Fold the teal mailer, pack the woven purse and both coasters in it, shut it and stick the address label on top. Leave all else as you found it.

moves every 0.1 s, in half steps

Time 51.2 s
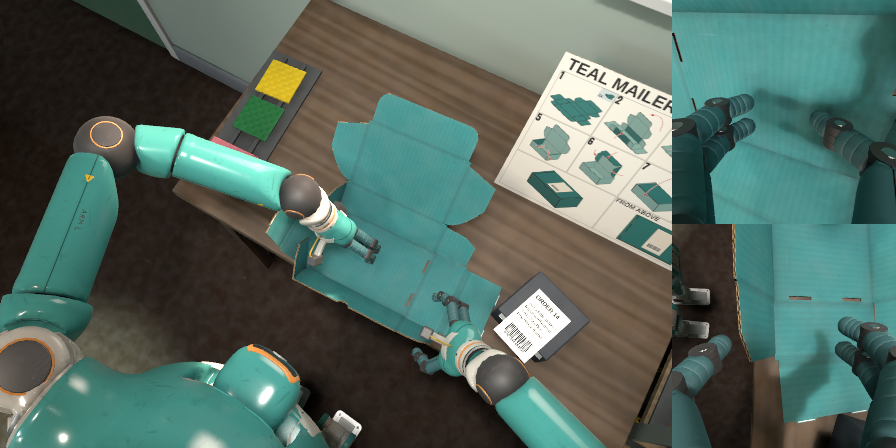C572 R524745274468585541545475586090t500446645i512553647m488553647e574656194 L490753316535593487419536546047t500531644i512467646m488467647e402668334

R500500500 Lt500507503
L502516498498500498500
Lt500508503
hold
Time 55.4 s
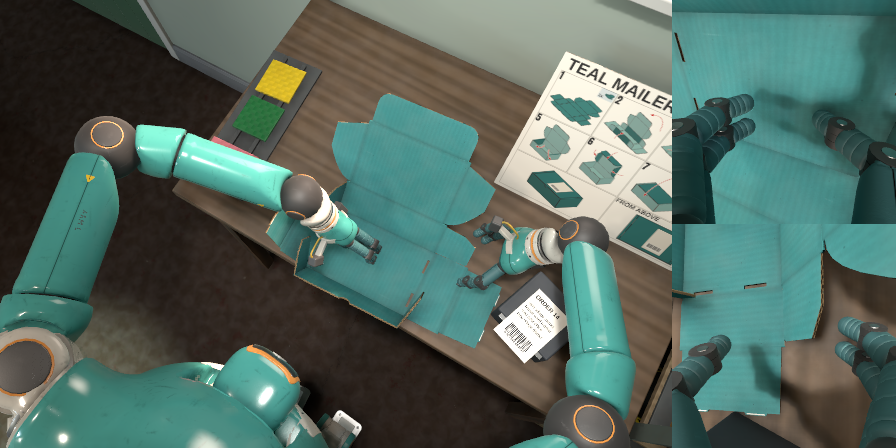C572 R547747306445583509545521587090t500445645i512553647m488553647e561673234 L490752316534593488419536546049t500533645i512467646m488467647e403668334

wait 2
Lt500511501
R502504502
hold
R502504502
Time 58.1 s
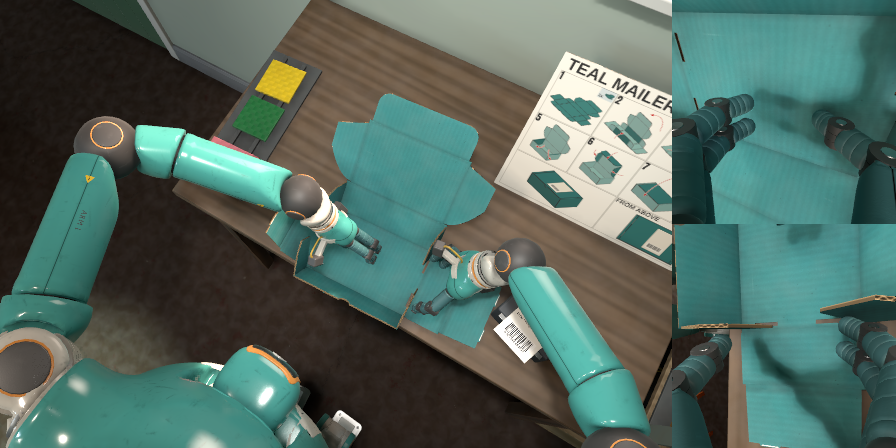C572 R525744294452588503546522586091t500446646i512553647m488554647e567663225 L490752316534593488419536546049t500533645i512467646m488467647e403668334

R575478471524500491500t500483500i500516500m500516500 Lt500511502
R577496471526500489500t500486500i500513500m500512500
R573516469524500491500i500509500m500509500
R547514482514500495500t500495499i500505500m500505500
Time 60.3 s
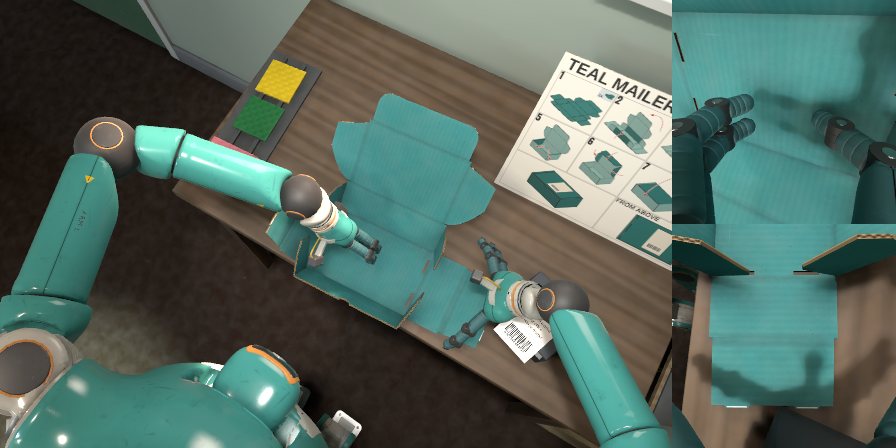C572 R540748291452585522542500591126t500398626i512601629m488603628e571667211 L490752316534593488419536546048t500532645i512467646m488467647e403668334

R473542535507490516500e487550535
R473534529507492516500
R473526525505492514500
R473518521505494512500
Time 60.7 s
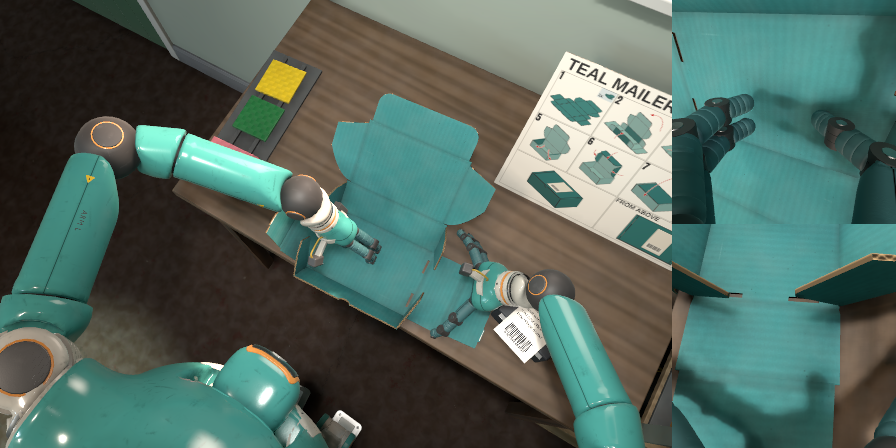C572 R533756297440577522535500594126t500398626i512601629m488603628e568677218 L490752316534593488419536546048t500532645i512467646m488467647e403668334

R473512519506496510500
R473506515502498506500 Lt500513503
R475502513502500504500
R476500507504500504500
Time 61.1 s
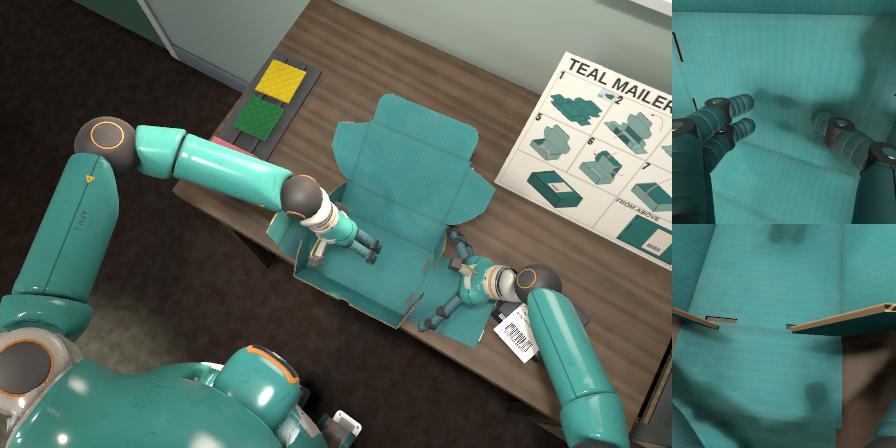C572 R527757300436573523533500594126t500398626i512601629m488603628e566681220 L490752316534593488419536546048t500532645i512467646m488467647e403668334

R478500497506502504500
R479498487508502504500
R477496481508500504500
R477496477506500506500
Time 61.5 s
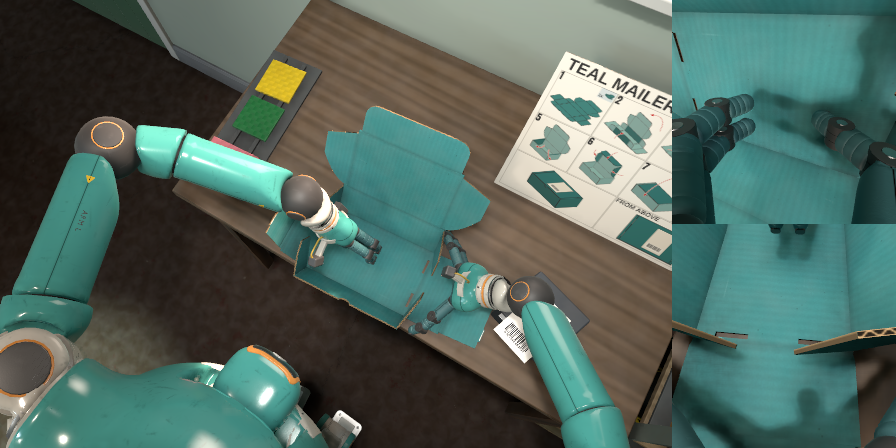C572 R523756298434569529536495593126t500398626i512602628m488603628e568682215 L490752316534593488419536546048t500532645i512467646m488467647e403668334

R477498481506504506500e507498472 Lt500513502
R478500491506510506500e505500478
R482498499504512508500e505504480
R486500503504512508500i500501500e503510484
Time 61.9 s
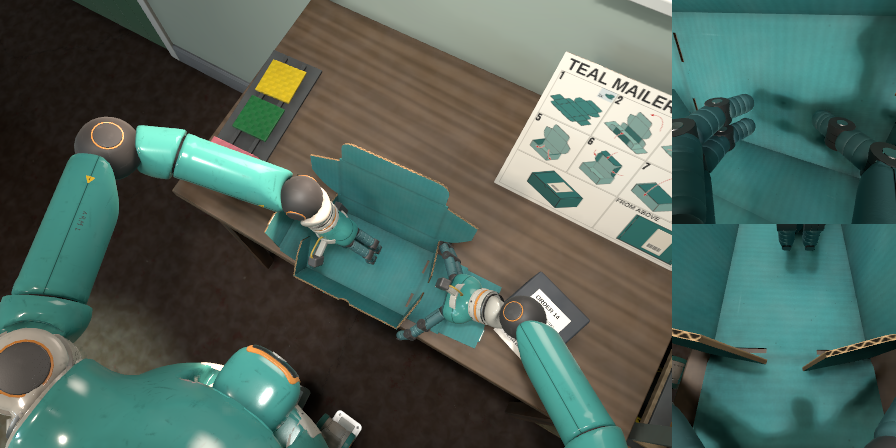C572 R519755296433564537544494590126t500398626i512602628m488603628e569683209 L490752316534593488419536546049t500533645i512467646m488467647e403668334

R492500504504510508500t500508507i500500501m500490506e500508488
R498496504502506506500t500512510i500498501m500486508e500504494 Lt500514503
R504496504500502504500t500512510i500497502m500487508
R506496504498498504500t500512509m500488508
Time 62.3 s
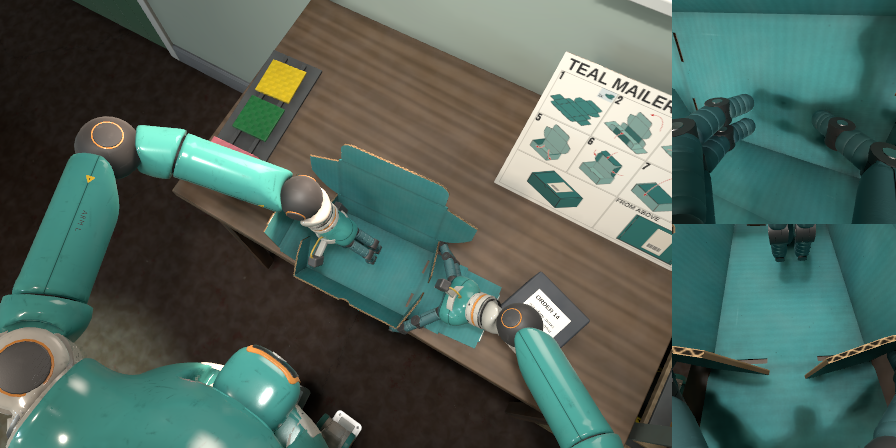C572 R518754296432560542549495587126t500408634i512603628m488590636e569684207 L490752316534593488419536546048t500533645i512467646m488467647e403668334

R508494506498498504500t500511508m500489508
R508494506498500504500t500501500i500497502m500499500
R508494504500500504500t500506502i500492506m500494502 L498528500
R506494504500500504500t500513505i500488509m500489504
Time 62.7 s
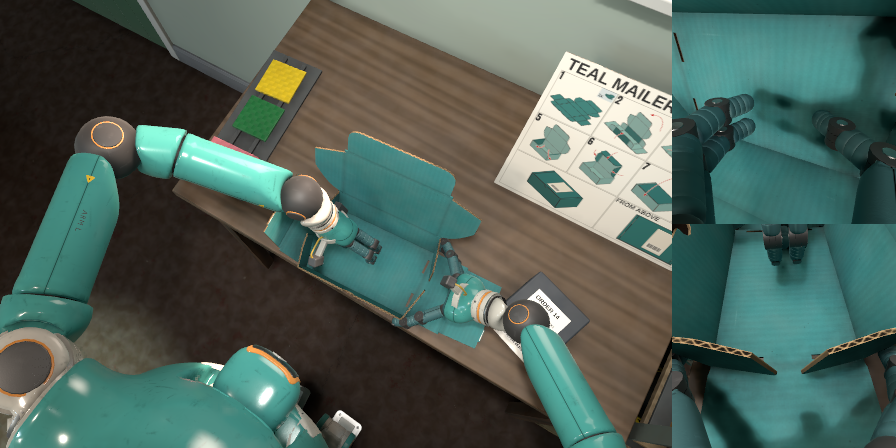C572 R519753297430559541549497587126t500414638i512599631m488586638e569684207 L490752316534593488419536546049t500533645i512467646m488467647e403668334

R504492504t500516506i500488508m500487505
R502492504498500502500t500515506i500489507m500486506
R502490504t500512505m500486506
R502490504498498504500t500513506i500492504m500483507
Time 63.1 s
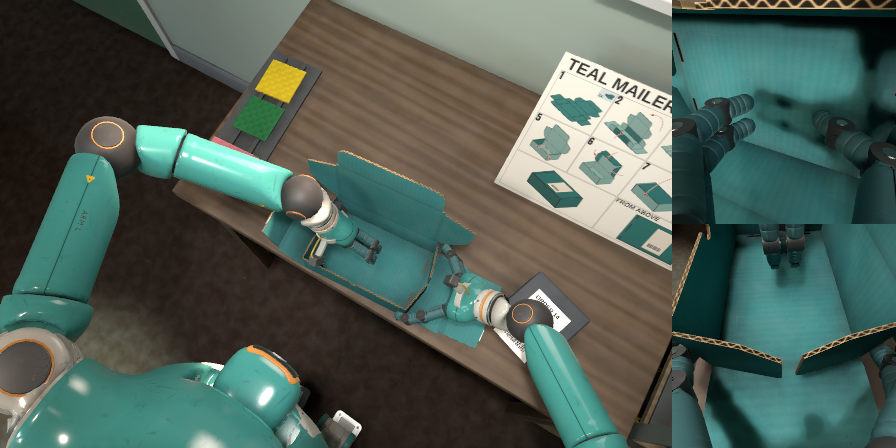C572 R520751297430558541549499587126t500424643i512588638m488580641e570684207 L490752316534593488418536546049t500533645i512467646m488467647e403668334

Rt500514506i500493503m500482508
R500496506t500516506i500493502m500481508
R500500506t500516506m500479508
R498502506t500517505i500495502m500478507
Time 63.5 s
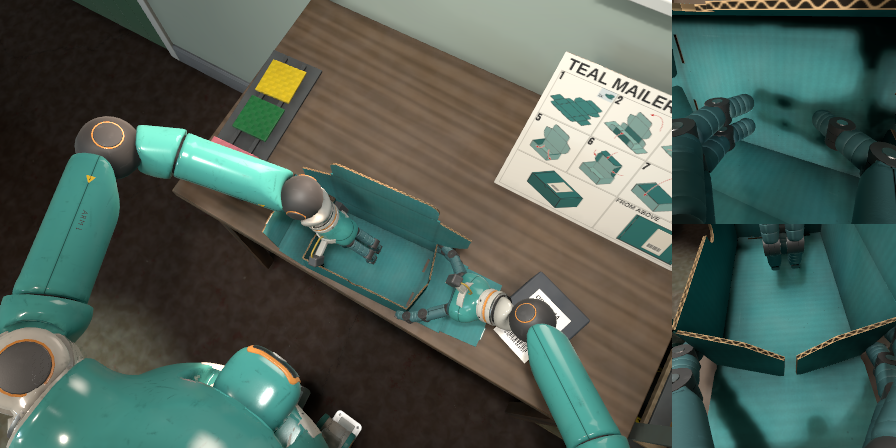C572 R521751297429558540549499587126t500425645i512583640m488578644e569684207 L490752316534593488419536546049t500533645i512467646m488467647e403668334

R498504506t500518505i500495502m500477507
R498506506 Lt500513503
R498508506
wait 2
R502502504500500500500 Lt500513502
Rm500476507
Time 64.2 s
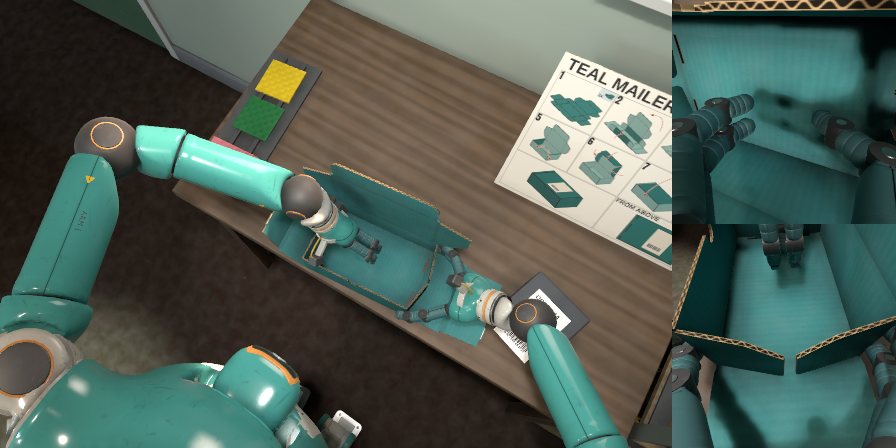C572 R521751297429557541549499587126t500425645i512583640m488578644e569684207 L490752316534593488419536546048t500533645i512467646m488467647e403668334

hold
L498528498
R502502502500500500500
hold
hold
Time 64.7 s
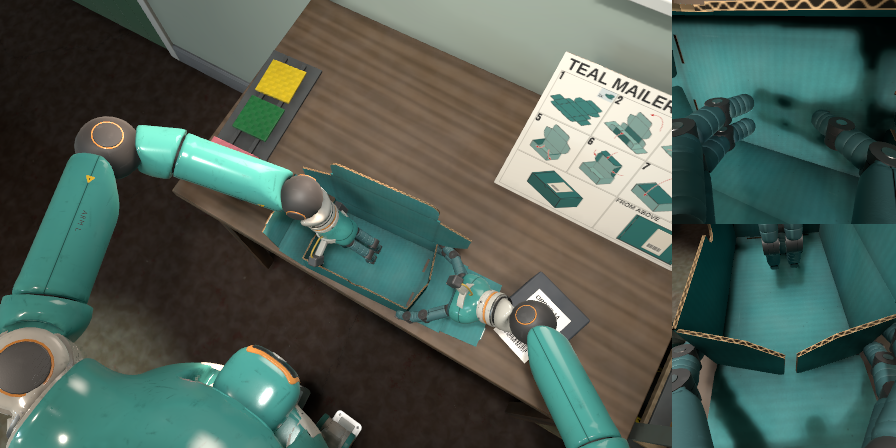C572 R521751296429558541550499587126t500425645i512583640m488577644e570684206 L490752316534593488419536546049t500533645i512467646m488467647e403668334

hold
R502502502500500500500
Lt500513502
hold
Rt500521506i500491505m500475507
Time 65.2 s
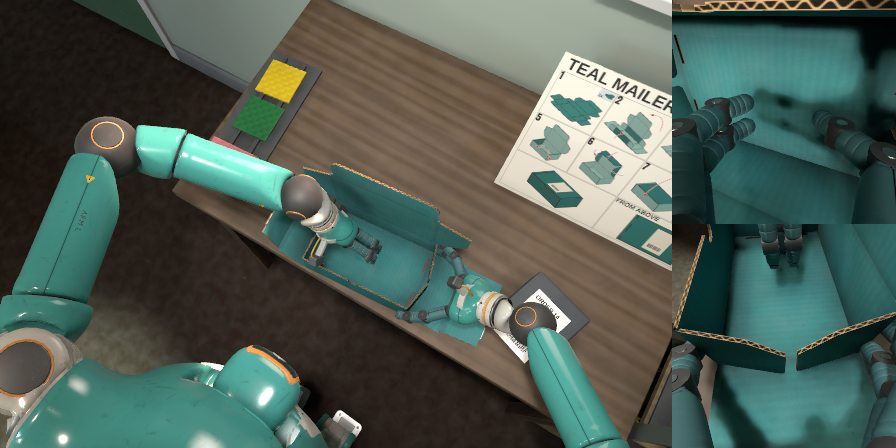C572 R521751296430558542551499586126t500426645i512583640m488575645e570684206 L490752316534593488419536546049t500533645i512467646m488467647e403668334

Rt500517505i500493504m500481506
R498506508500496502500t500506502i500497501m500494502
R494508510498494502500t500499499i500501499m500503499 L498530498
R494508508t500498499i500502498m500504499
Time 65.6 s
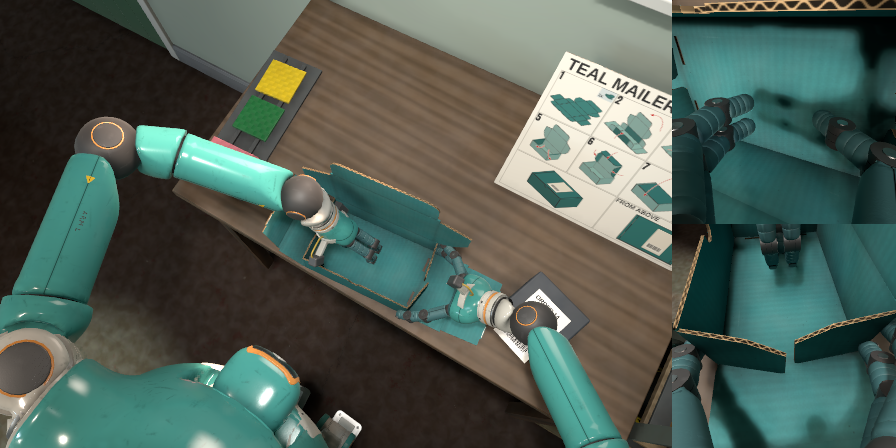C572 R521751297430557542550499586126t500425645i512583640m488573646e570684206 L490752316534593488419536546049t500533645i512467646m488467647e403668334

Rt500497498i500503497m500505498
Rt500497498i500503498m500505498 Lt500512502
Rt500490493i500509495m500514491
R496504504t500489493i500511494m500513491
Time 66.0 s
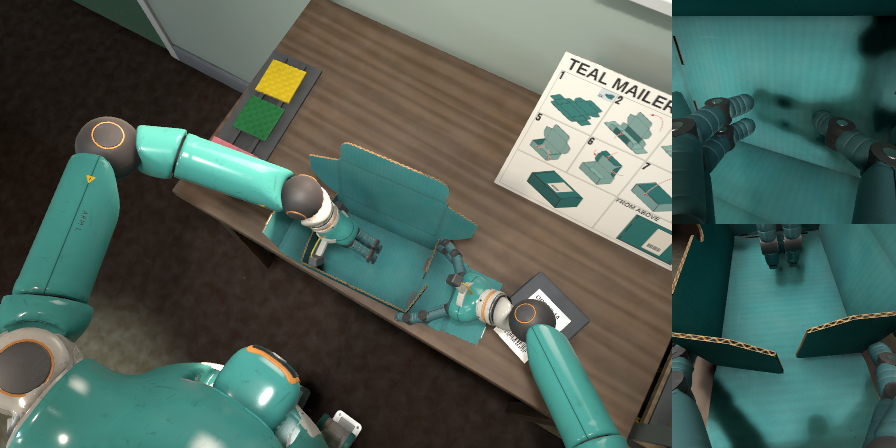C572 R521751297429558541550500587126t500418641i512592634m488583642e569685207 L490752316534593488418535546048t500532645i512467646m488467647e403668334

Rt500489493i500510494m500510492
Rt500494497i500502499m500499500
Rt500507504i500492505m500491506
Rt500517509i500485509m500484509
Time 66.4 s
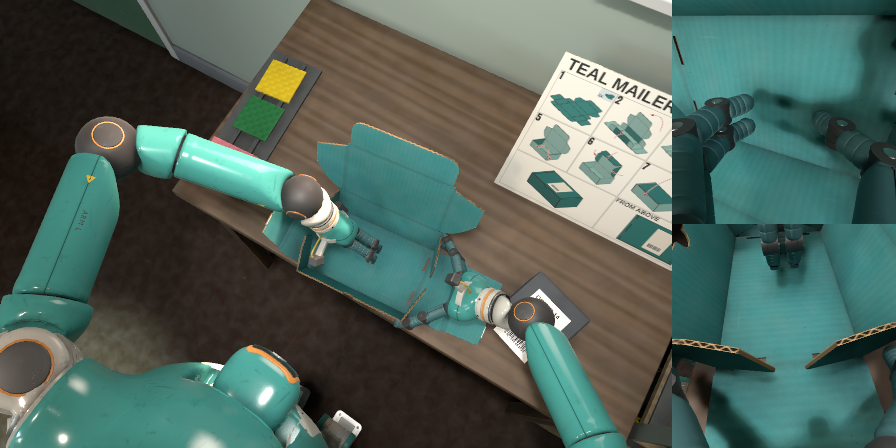C572 R520752297429557540549500587126t500408635i512600630m488589636e569685208 L490752316534593488419536546048t500532644i512467646m488467647e403668334

Rt500523511i500482511m500481509 Lt500513503
Rt500518508
Rt500512505i500489505m500486506
R494506504t500505503i500495502m500491504
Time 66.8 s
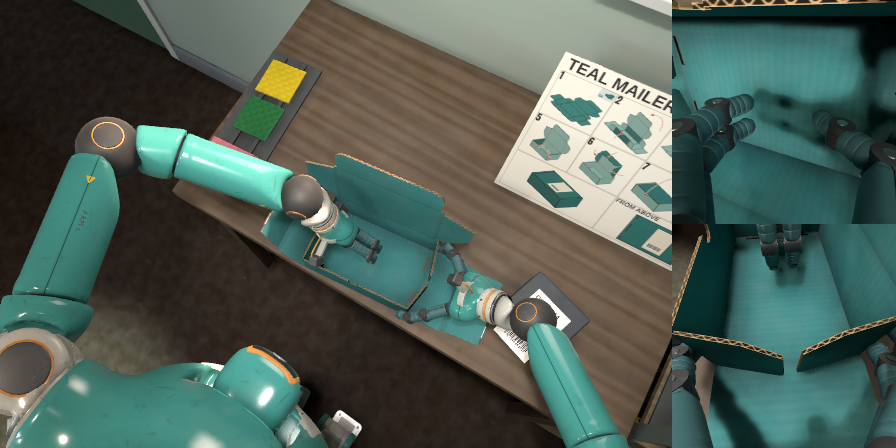C572 R521751297429557541549499587126t500424643i512586639m488578643e569684207 L490752316534593488419536546049t500533645i512467646m488467647e403668334

R492506506t500500501i500501499m500494503
R490506508t500498500i500504498m500497502
R488506509m500493503
R488504507t500507502i500496502m500487505
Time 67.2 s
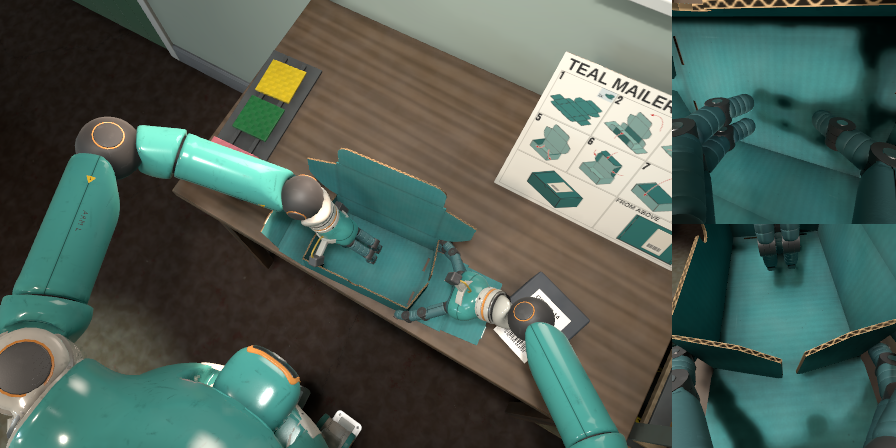C572 R520752298429558541550499587126t500420642i512589637m488581643e569685208 L490752316534593488418535546049t500533645i512467646m488467647e403668334

R490502506t500515505i500490505m500479507
R490502506t500515505
Rt500516506i500491505m500477508
Ri500494503m500477508
